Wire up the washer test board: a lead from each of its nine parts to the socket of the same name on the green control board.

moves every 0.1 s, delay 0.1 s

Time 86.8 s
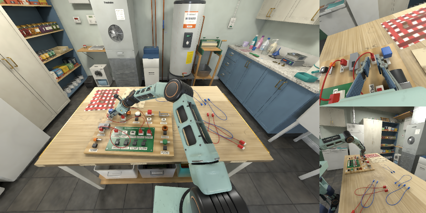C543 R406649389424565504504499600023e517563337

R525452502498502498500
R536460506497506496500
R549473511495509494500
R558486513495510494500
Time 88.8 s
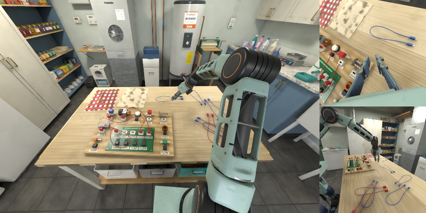C543 R530629416462586533574507567023e554530315

R563507515500513497500
R564508515500513497500
R563508515501513497500
R562509514501513498500
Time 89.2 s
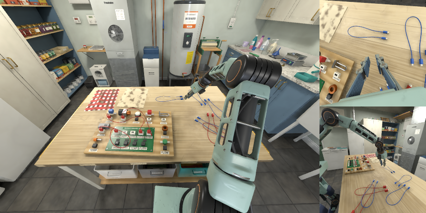C543 R558632423472588539585504552023e560534317

R562510514502513498500e520519506
R563510515502513498500
R558513514502512499500
R546521512502510499500
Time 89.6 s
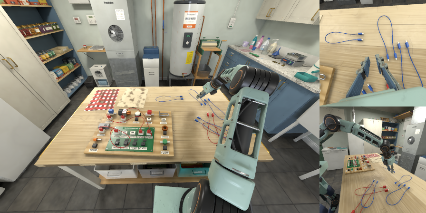C543 R585636429482588545594502535023e568543321

R533527509502507499500
R516526506502504499500
R505520503
R499509501
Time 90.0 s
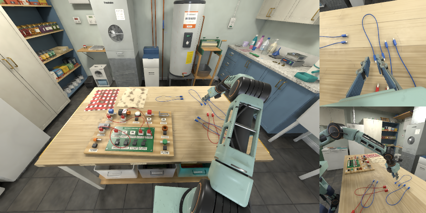C543 R597647433486587548596501526023e573554324

hold
hold
R500512504500499499500
R501524507499498499500
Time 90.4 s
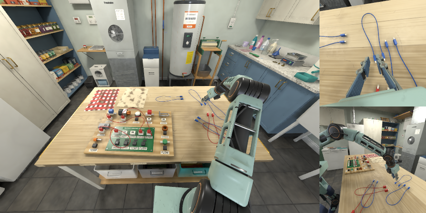C543 R597648433487586548597500526023e574555325

R501529507
R501523505
R500516502
R499511502
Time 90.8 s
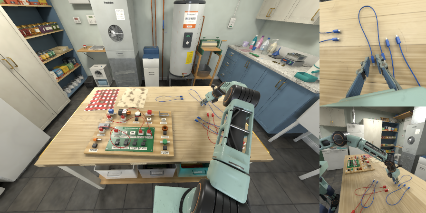C543 R598660435487587547596500528023e574564328

R499506501
hold
hold
R500500500500500500477
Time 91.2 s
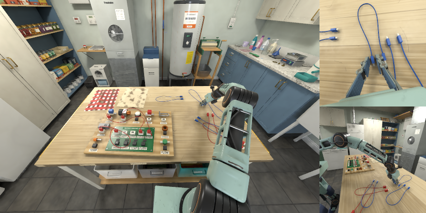C543 R597662436487587547596500528023e575566329

R500500500
hold
hold
hold
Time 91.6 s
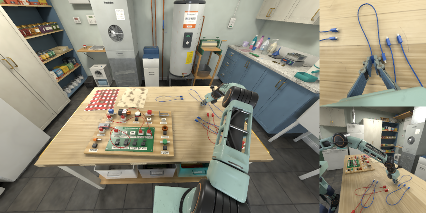C543 R597662436487587547596500528009e575566329

hold
hold
hold
R500486500
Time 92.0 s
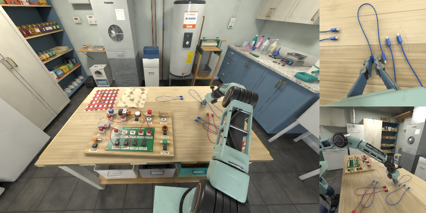C543 R597662436487587547596500528009e575566329

R499471498
R492464489
R484468478
R475480465
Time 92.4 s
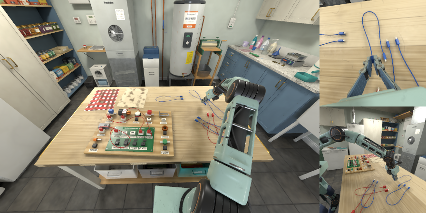C543 R595650433487587548596499528009e573558326

R468493455
R465500451e495458468
R464500449499500501500
R465500449
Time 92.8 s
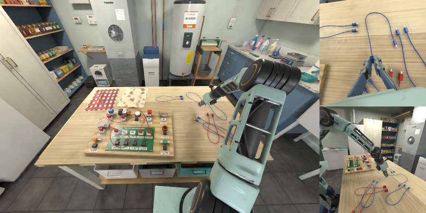C543 R582646413487587549596499527009e570536314

R464501449499500501500
R464501451
R464500450499500501500
R464500450
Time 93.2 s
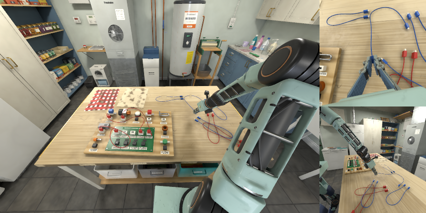C543 R566646391487586549596499527009e567523300

R466501452499500501500
R471507459
R477514467
R488522483500500501500
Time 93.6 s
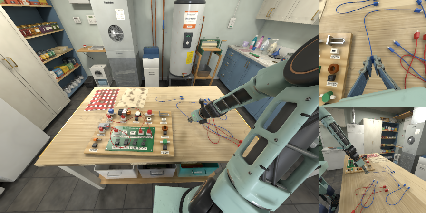C543 R553648372488587549597499526009e567516289

R496527495
R499526500
R500520501
R500511500
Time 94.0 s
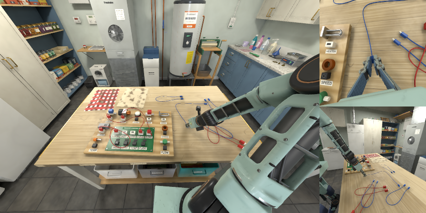C543 R550659369487586548597500526009e578524291

hold
hold
hold
hold
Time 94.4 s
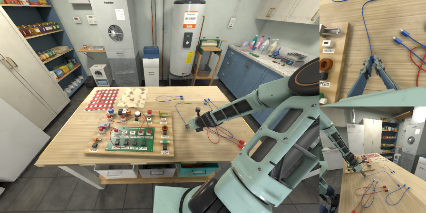C543 R551661369487586549597500526009e581527293

R500501500
R500503500
R500503500
R500502501
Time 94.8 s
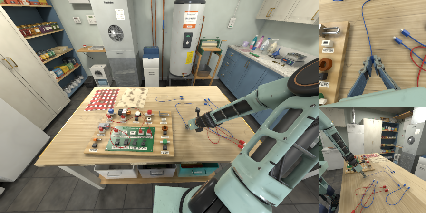C543 R551662369487586549597500526009e581527293

R500502500
R500503500
R500503500
R500500500
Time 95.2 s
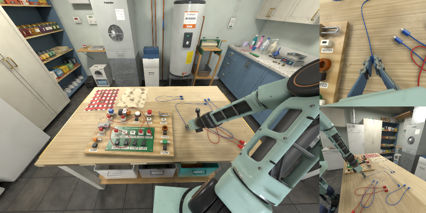C543 R551662369487586549597500526009e582528294

hold
hold
hold
hold
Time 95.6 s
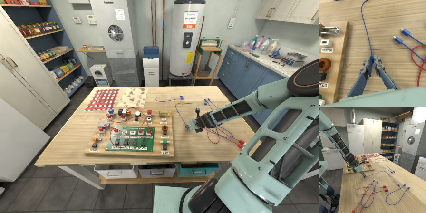C543 R551662369487586549597500526009e582528294

hold
R500500500500500500512
hold
hold
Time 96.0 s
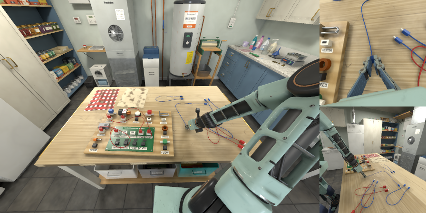C543 R551662369487586549597500526012e582528294

hold
hold
R500490500498500499500
R500477500495500499500
